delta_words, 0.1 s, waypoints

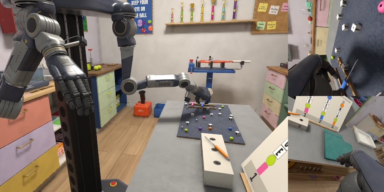R -189 162 493, 0 100 0, 75 0 -66, 96, tips 15 -12 123, 21 106 124, 4 106 125, -13 107 122, -28 104 102. L 359 366 1102, 18 74 65, -96 0 27, 13, tips 15 -27 125, 15 -66 126, 7 -44 74, -10 -40 66, -22 -39 60. Base. Camera 412, 0 28 96, 100 2 0

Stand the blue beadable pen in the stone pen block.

R left 1 tipaway 0 L right 1 down 1 away 2 tipnear 1 close 1t500499500i500500500m500500500r500500500l500500501 B500500499
